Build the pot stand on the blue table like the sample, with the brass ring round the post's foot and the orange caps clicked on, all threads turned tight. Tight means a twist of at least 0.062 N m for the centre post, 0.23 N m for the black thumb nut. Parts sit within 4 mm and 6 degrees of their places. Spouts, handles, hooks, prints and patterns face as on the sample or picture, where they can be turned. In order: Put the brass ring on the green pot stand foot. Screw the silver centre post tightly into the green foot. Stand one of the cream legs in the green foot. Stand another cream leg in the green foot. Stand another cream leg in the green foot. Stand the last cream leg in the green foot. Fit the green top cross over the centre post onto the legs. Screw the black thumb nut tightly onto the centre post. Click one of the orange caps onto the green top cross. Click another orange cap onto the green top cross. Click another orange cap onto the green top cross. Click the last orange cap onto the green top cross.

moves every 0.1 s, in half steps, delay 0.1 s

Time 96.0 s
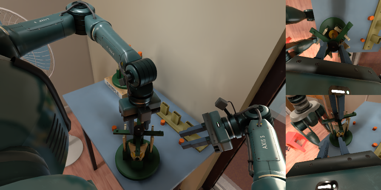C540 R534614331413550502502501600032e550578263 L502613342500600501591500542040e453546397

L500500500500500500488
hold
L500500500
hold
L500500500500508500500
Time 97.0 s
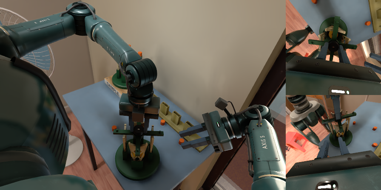C540 R534614331413550502502501600032e550578263 L502613342500600501592500460032e453546397

L500500500500616500500
L500500500500614500500
L500500500500614500500
L500500500500614500500
L500500500499614501500
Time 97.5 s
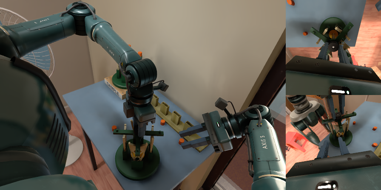C540 R534614331413550502502501600032e550578263 L502613342500600501512501401032e453546397

L500500500499614501500
L500500500500614500500e499496501
L500500500499616499500
L500500500499616501500
L500500500499614501500
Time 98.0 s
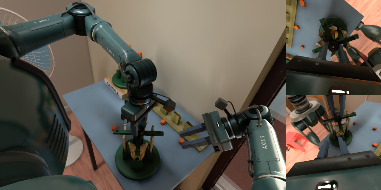C540 R534614331413550502502501600032e550578263 L502613342500600501427501432032e453546397

L500500500500614500500
L500500500500614500500
L500500500499614501500e500496500
L500500500499614501500
L500500500500616500500
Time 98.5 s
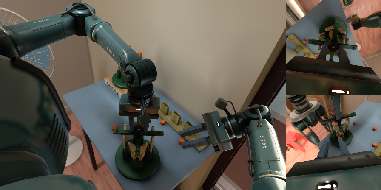C540 R534614331413550502502501600032e550578263 L502613342500600500404500528032e453546397

L500500500500616500500
L500500500500614500500
L500500500500614500500
L500500500500614500500
L500500500500616500500
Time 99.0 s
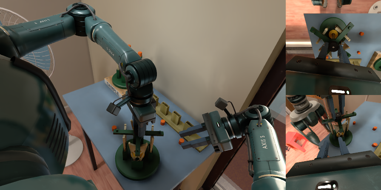C540 R534614331413550502502501600032e550578263 L502613342500600500486500599032e453547397

L500500500500616500500e500494500
L500500500500614500500
L500500500500606500500
L500500500500568500500
L500500500500526500500
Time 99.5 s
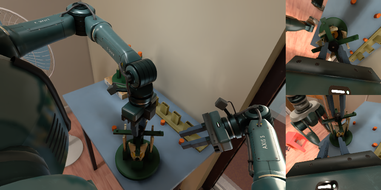C540 R534614331413550502502501600032e550578263 L502614342500600501562499578032e453546397

hold
hold
L500500500500500500510
L500500500500500500508
hold
hold
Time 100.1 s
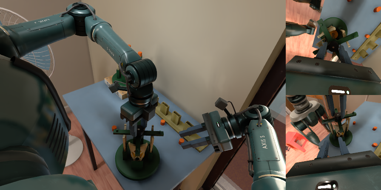C540 R534614331413550502502501600032e550578263 L502614342500600501564499577040e453546397

L500500500500492500500
L500500500500454500500
L500500500500412500500
L500500500500390500500
L500500500500386500500e499498501
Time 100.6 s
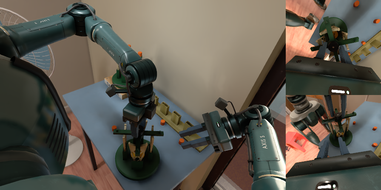C540 R534614331413550502502501600032e550578263 L502614342500600500526499597040e453547397

L500500500500386500500
L500500500500386500500
L500500500500386500500e499496501
L500500500500386500500
L500500500500386500500
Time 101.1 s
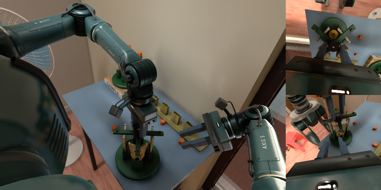C540 R534614331413550502502501600032e550578263 L502614342500600501430500571040e453546397

L500500500500386500500
L500500500500386500500
L500500500500384500500e499494501
L500500500500384500500
L500500500500386500500
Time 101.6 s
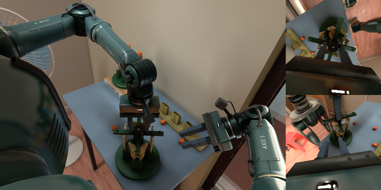C540 R534614331413550502502501600032e550578263 L502614342500600501403501475040e453546397

L500500500500386500500
L500500500500386500500
L500500500500386500500
L500500500500386500500e500498500
L500500500500386500500
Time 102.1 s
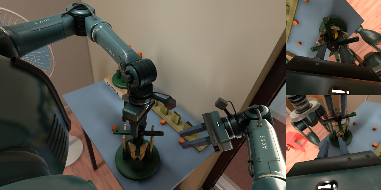C540 R534614331413550502502501600032e550578263 L502614342500600500472500404040e453546397

L500500500500386500500
L500500500500386500500
L500500500500384500500e500496500
L500500500500384500500
L500500500501386501500
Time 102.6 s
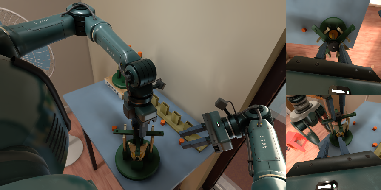C540 R534614331413550502502501600032e550577263 L502614342501600500569500428040e453546397

L500500500501386501500
L500500500500386500500e500498500
L500500500500386500500
L500500500500394500500
L500500500500432500500
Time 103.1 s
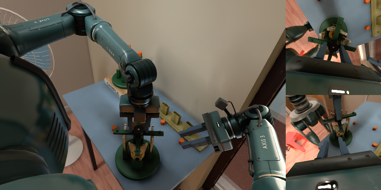C540 R534614331413550502502501600032e550577263 L502614342500600501597500523040e453546397

L500500500500474500500
hold
L500500500500500500488
hold
hold
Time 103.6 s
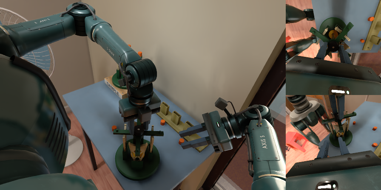C540 R534614331413550502502501600032e550577263 L502614342500600501591500542033e453546397

hold
L500500500500508500500
L500500500500546500495
L500500500500588500500e500496500
L500500500500610500500
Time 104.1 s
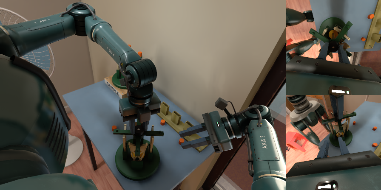C540 R534614331413550502502501600032e550577263 L502614342500600501598500521032e453546397

L500500500500614500500
L500500500500614500500
L500500500500614500500
L500500500500616500500
L500500500500616500500
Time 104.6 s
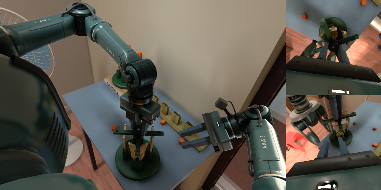C540 R534614331413550502502501600032e550577263 L502614342500600501568500427032e453546397

L500500500500614500500
L500500500500614500500e499496501
L500500500500614500500
L500500500500614500500
L500500500500614500500
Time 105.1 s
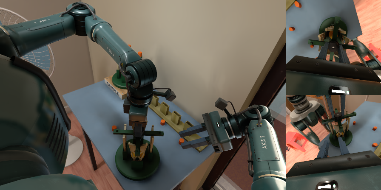C540 R534614331413550502502501600032e550577263 L502614342501600501471501404032e453546397

L499500501500614500500
L499500501500616500500
L500500500500616500500
L500500500500614500500
L500500500500614500500e500496500
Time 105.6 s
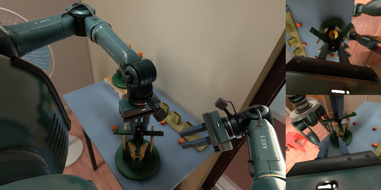C540 R534614331413550502502501600032e550577263 L502614342501600500403501477032e453547397

L500500500500614500500
L501500501500616500500
L501500501500616500500
L501500501500614500500
L501500501500614500500
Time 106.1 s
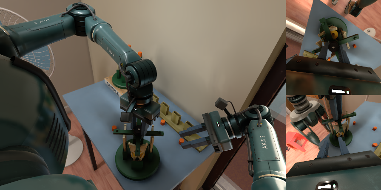C540 R534614331413550502502501600032e550578263 L502614342500600500431500573032e453547397

L500500500500614500500
L500500500500614500500e500494500
L500500500500614500500
L500500500500616500500
L500500500500608500500
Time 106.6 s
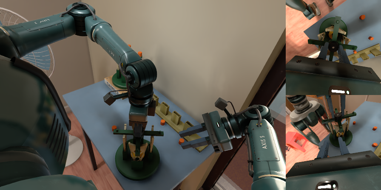C540 R534614331413550502502501600032e550578262 L502614342500600500528500596032e453546397

L500500500500568500500
L500500500500526500500
hold
hold
L500500500500500500510
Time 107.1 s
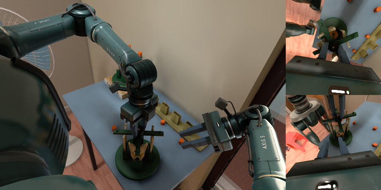C540 R534614331413550502502501600032e550578262 L502614342500600501564499577032e453547397

L500500500500500500508
hold
hold
L500500500500492500500
L500500500500454500500
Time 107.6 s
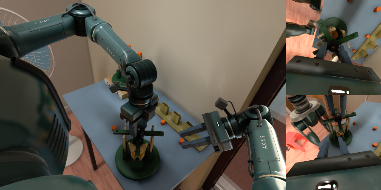C540 R534614331413550502502501600032e550578263 L502614342500600501564499577040e453547397

R497500503 L500500500500412500500
R485502511 L500500500500390500500e499498501
R474504519 L500500500500386500500
R468506524 L500500500500384500500
R466506526 L500500500500384500500e499498501
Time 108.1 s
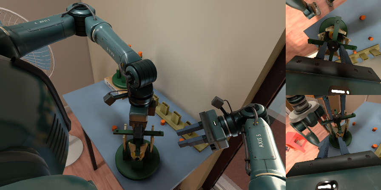C540 R531614334414550502502501600032e549579264 L502614342500600500485500599040e453547397

R466506526 L500500500500386500500
R465506524 L500500500500386500500
R468510519500502500500 L500500500500386500500
R470512511 L500500500500386500500e500498500
R470514506 L500500500500386500500
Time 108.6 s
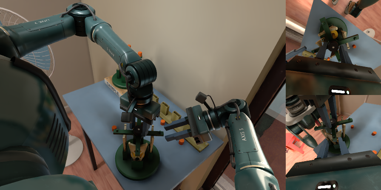C540 R521617340414550502503501600032e547581267 L502614342500600500404500527040e453547397

R473514503 L500500500500386500500
R483510499 L500502500500384500500
R494504500501500501477 L500500500500384500500e500498500
L500500500500386500500
R500500500500500500500 L500500500500386500500
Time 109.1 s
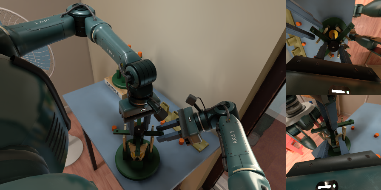C540 R517619340413550502503500600024e547583266 L502614342500600500422501438040e453547397

L500500500500386500500e500496500
L500500500501386501500
R501500499500500500495 L501500499501386501500
R500500500500500500495 L500500500500384500500
L500500500500384500500
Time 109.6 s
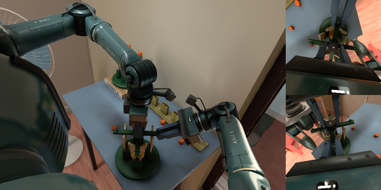C540 R517619340413550502503500600013e547583266 L502614342500600501524500403040e453547397

L500500500500386500500e499496501
L500500500500386500500
L500500500500386500500
L500500500500386500500
L500500500500386500500e500498500
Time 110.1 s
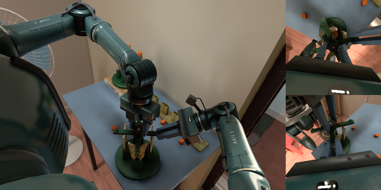C540 R517619340413550502503500600013e547583266 L502614342500600500593500462040e453547397

L500500500501386501500
L500500500501392501500
L500500500500432500500
L500500500500474500500
hold
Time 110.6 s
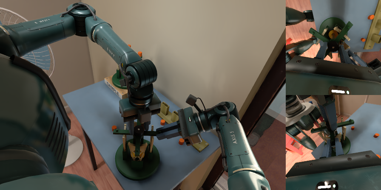C540 R517619340413550502503500600013e547583266 L502614342500600501591499542040e453547397

hold
L500500500500500500482
hold
hold
hold
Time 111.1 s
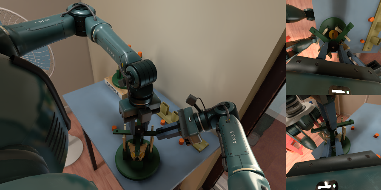C540 R517619340413550502503500600013e547583266 L502614342500600501590500543033e453547397

L500502500500504500500
L500512500500518500500
L500522500500536500500
R501500501 L500524500500564500500
L500524500500590500500e501506499
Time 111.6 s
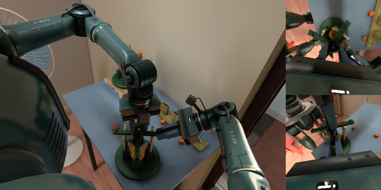C540 R517619340413550502503500600013e547583267 L502614342500600501598500518033e453547397

L500524500497606500500e499504501
L500524500497608500500
L500524500500608500500
L500524500500608500500
L500524500499608501500
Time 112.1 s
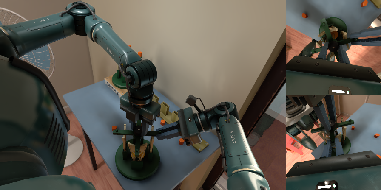C540 R517619340413550502503500600013e547583267 L502614342500600501572500430033e453546397

L500524500499608501500
L500524500499608501500
L500524500499608501500
L500524500499608501500
L500524500499610501500e503502497
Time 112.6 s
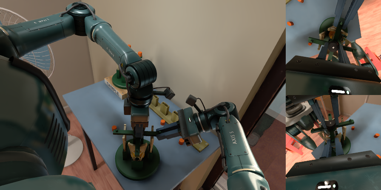C540 R517619340413550502503500600013e547583267 L502614342501600501484501401033e453546397

L500524500499610501500
L500524500499608501500
L500522500499608501500
L500522500499610501500
L500522500499610501500
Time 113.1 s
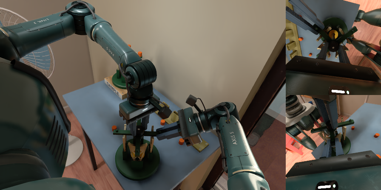C540 R517619340413550502503500600013e547584266 L502614342501600501409501458033e453546397

L500522500500608500500
L500522500500610500500e503506500
L500522500499606501500e501504499
L500522500499582501500
L500522500499554501500
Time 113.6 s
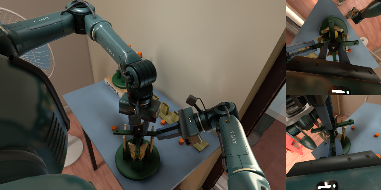C540 R517619340414550502503501600013e547584266 L502614342501600501410500543033e453545397

L500522500499542501500
L500522500500540500500
L500522500500538500500
L500522500499538501500
L500522500499534501500
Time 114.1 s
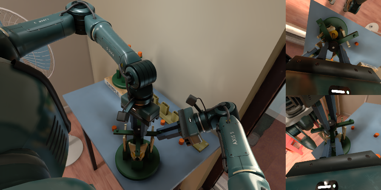C540 R517619340414550502503501600013e547584266 L502614342501600501429500570033e453545397

L500522500499528501500
L500522500499526501500
L500522500499526501500
L500522500499524501500
L500522500500524500500
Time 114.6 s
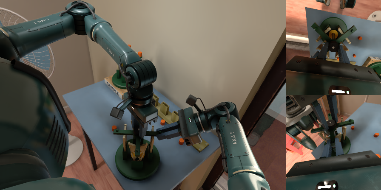C540 R517619340414550502503501600013e547584266 L502614342500600501445500584033e453545397

L500522500500522500500
L500522500499520501500
L500522500499518501500
L500522500500516500500
L500522500499516501500
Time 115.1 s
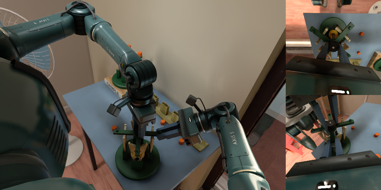C540 R517619340414550502503501600013e547584266 L502614342501600501458500591033e453546397

L500522500499518501500
L500522500500524500500
L500522500500528500500
L500522500499530501500
L500522500499532501500
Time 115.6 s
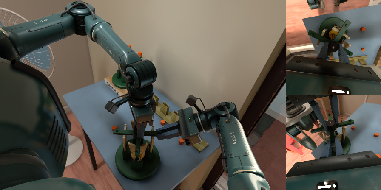C540 R517619340414550502503501600013e547584266 L502614342500600501478499598033e453546397

L500522500500532500500e503504500
L500522500500530500500
L500522500499524501500
L500522500499518501500
L500522500499514501500
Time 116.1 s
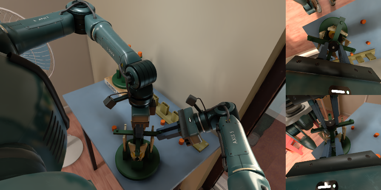C540 R517619340414550502503501600013e546582267 L502614342500600501496499600033e453545397

L500522500499514501500
L500522500499514501500
L500522500499514501500
L500522500499520501500
L500522500499528501500
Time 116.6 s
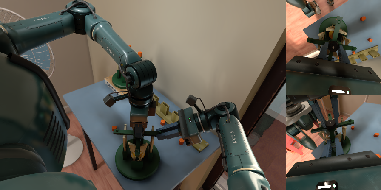C540 R517619340414550503503501600013e546582266 L502614342500600501506499600033e453545397

L500522500499530501500
L500522500499530501500
L500522500499524501500
L500522500499518501500
L500522500499514501500
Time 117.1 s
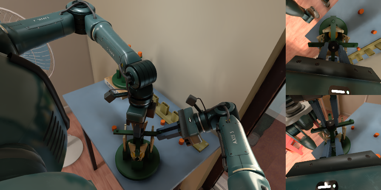C540 R517619340414550503503501600013e546582266 L502614342500600501524499597033e453545397

L500522500499514501500
L500522500499514501500
L500522500499516501500
L500522500499522501500
L500522500499526501500
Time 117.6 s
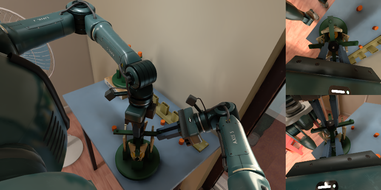C540 R517619340414550503503501600013e546582266 L502614342500600501535499594033e453545397

L500522500499520501500
hold
R501502501500500500500 L501500501500500500500
hold
hold
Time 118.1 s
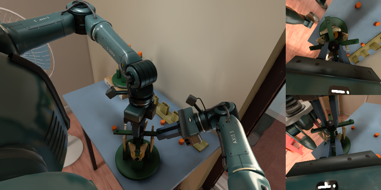C540 R517619340413550502503501600013e546582267 L502614342500600500540500592033e453545397

hold
hold
L501512501500504500500
L500522500500510500500
L501524501500514500500
L501524501500518500500
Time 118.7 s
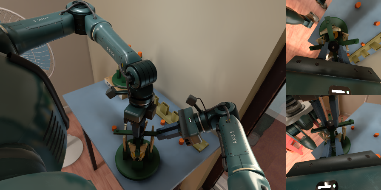C540 R517619340414550502503501600013e546582267 L502614342500600500542500591033e453545397

L501524501500516500500
hold
hold
R501502501500500500517 L500510503500504500500
R504498502 L500500503500500500500
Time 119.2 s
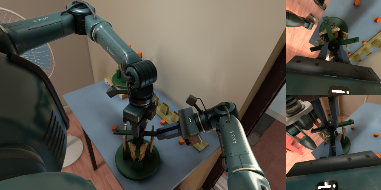C540 R517619340414550502503501600017e546582267 L502614342500600500546500589033e453545397

R521488499500502500500 L500498503
R538474500499506499500 L501498501500500500510
R532472503494516497500
R515474508490526495508 L501498501500492500500
R511484515488534492500 L500500500501454501500
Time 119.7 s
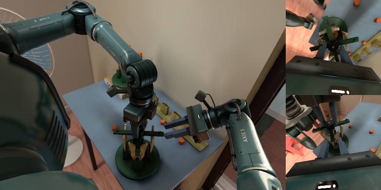C540 R523613341416553512517505598038e549579263 L502614343500600500541500591043e453545397

R516492520488536492500 L499500499501412501500
R519502523487536495500 L499502499500392500500
R519512523487534495500 L499498501500394500500
R517518522488534492500 L499482501499426501500
R518520519488536492500 L497464503499462501495
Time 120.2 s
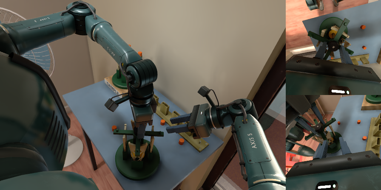C540 R528615347425560529545513588038e551578258 L502613343500600500466500594043e453545397

R518520519488536492500 L488460514496474501500e477472513
R519522518488534492500 L478466526494470503500e464480523
R518522519488534492500 L472480537493464504500e454494529
R518522519489536494500 L469494540493464504500e445498532
R516526515489534494500 L467508541494464503500e446508528
